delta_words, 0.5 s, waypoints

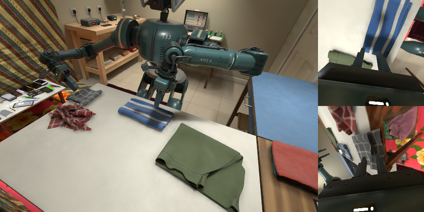R -439 478 721, 68 66 -33, -59 75 29, 26. L 27 376 506, -15 99 2, 38 4 93, 35. Base. Camera 1275, 4 62 78, 100 -7 0

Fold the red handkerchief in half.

R left 15 up 15 away 6 tipaway 4 cw 8 tipleft 6 open 4 L tipaway 0
